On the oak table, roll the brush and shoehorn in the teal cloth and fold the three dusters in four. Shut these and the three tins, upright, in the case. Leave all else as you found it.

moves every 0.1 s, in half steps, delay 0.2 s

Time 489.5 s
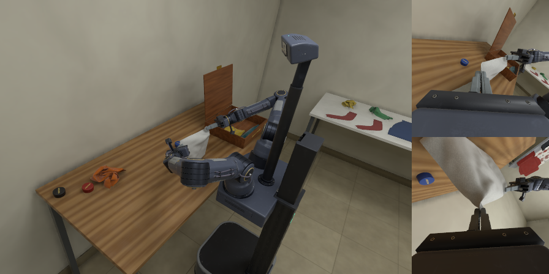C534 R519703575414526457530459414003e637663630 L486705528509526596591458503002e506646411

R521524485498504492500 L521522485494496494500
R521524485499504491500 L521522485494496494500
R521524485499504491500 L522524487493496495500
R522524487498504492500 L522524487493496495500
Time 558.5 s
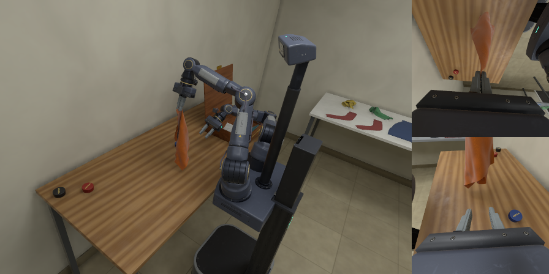C534 R514718580441557443426490566039e624700626 L478656539481594471583500445002e556622520

hold
hold
hold
hold
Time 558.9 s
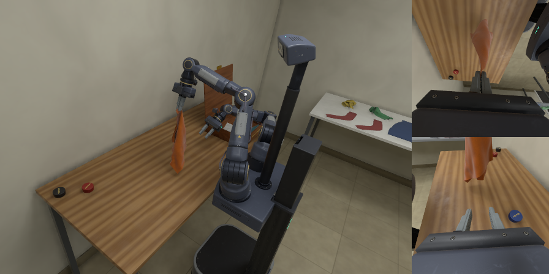C534 R514718579441557443426490566039e624700625 L478656539481594471583500445002e556622520

hold
hold
hold
hold
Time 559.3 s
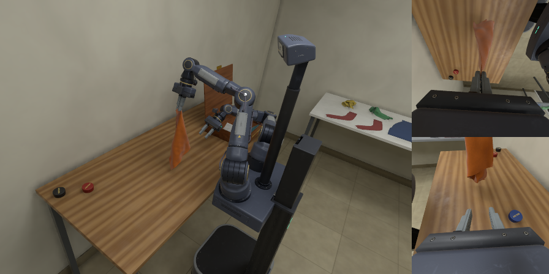C534 R514718579441557443426490566039e624700625 L478656539481594471583500445002e556622520

hold
hold
hold
hold
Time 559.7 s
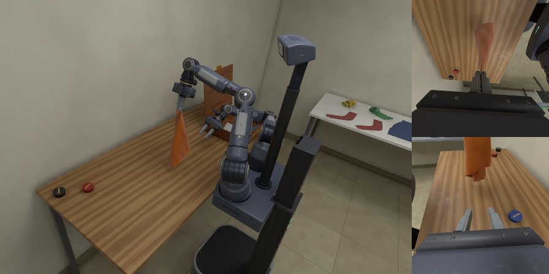C534 R514718579441557443426490566039e624700625 L478656539481594471583500445002e556622520

hold
hold
hold
hold
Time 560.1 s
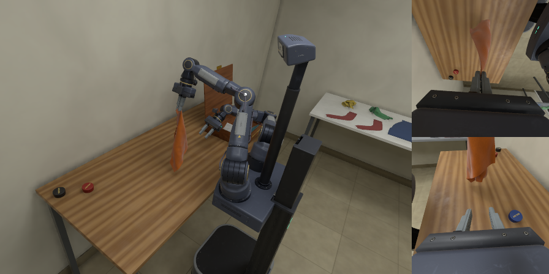C534 R514718579441557443426490566039e624700625 L478656539481594471583500445002e556622520

hold
hold
hold
hold
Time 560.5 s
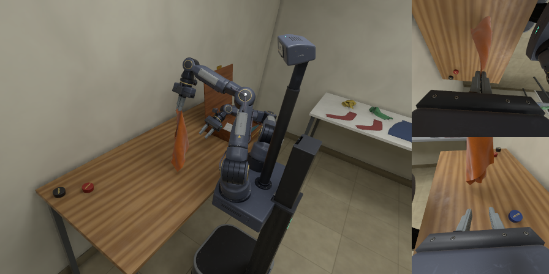C534 R514718579441557443426490566039e624700625 L478656539481594471583500445002e556622520

hold
hold
hold
hold
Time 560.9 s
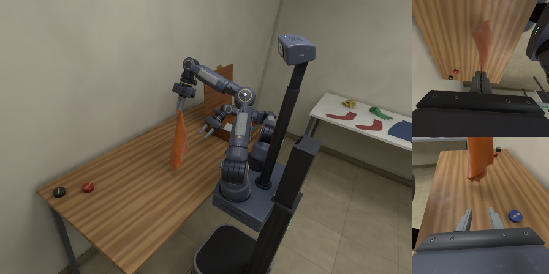C534 R514718579441557443426490566039e624700625 L478656539481594471583500445002e556622520

hold
hold
hold
hold
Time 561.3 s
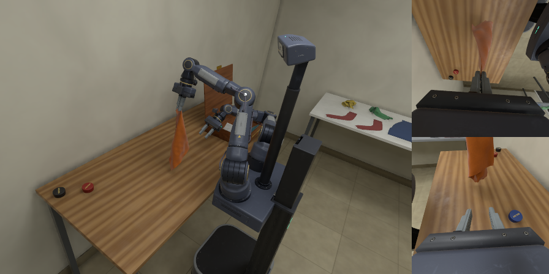C534 R514718579441557443426490566039e624700625 L478656539481594471583500445002e556622520

hold
hold
hold
hold
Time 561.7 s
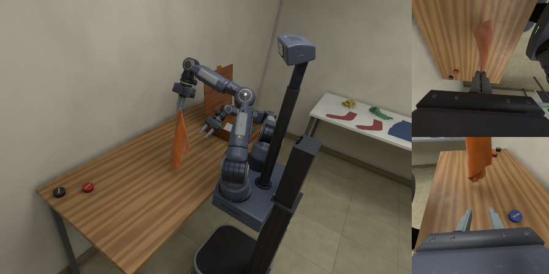C534 R514718579441557443426490566039e624700625 L478656539481594471583500445002e556622520

hold
hold
hold
hold
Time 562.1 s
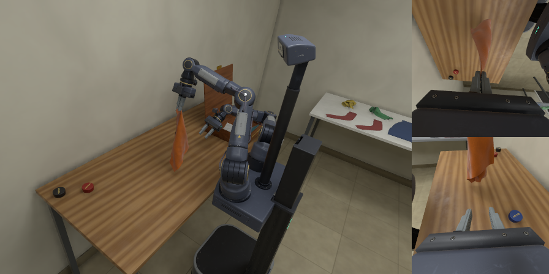C534 R514718579441557443426490566039e624700625 L478656539481594471583500445002e556622520

hold
hold
hold
hold
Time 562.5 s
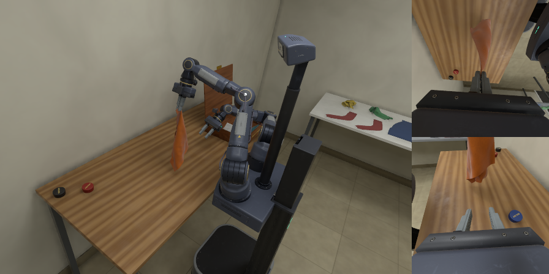C534 R514718579441557443426490566039e624700625 L478656539481594471583500445002e556622520

hold
hold
hold
hold
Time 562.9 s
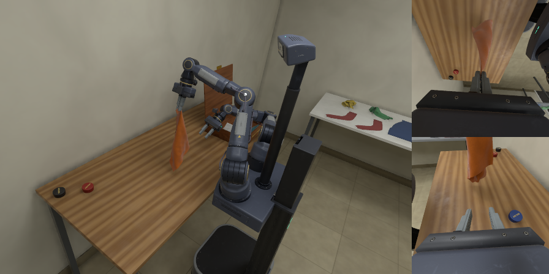C534 R514718579441557443426490566039e624700625 L478656539481594471583500445002e556622520

hold
hold
hold
hold
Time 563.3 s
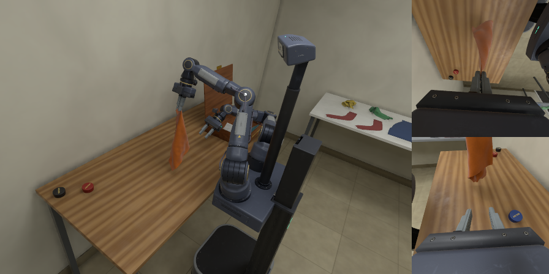C534 R514718579441557443426490566039e624700625 L478656539481594471583500445002e556622520

hold
hold
hold
hold
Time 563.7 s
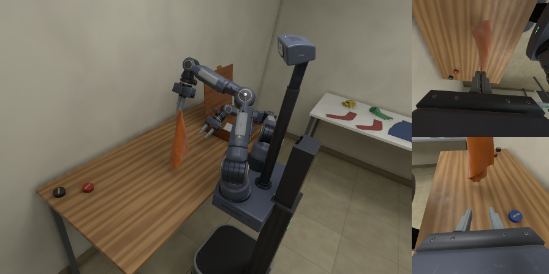C534 R514718579441557443426490566039e624700625 L478656539481594471583500445002e556622520

hold
hold
hold
hold
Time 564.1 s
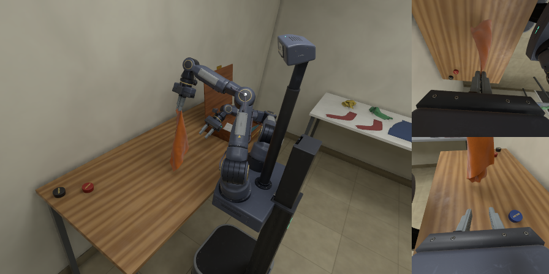C534 R514718579441557443426490566039e624700625 L478656539481594471583500445002e556622520

hold
hold
hold
hold
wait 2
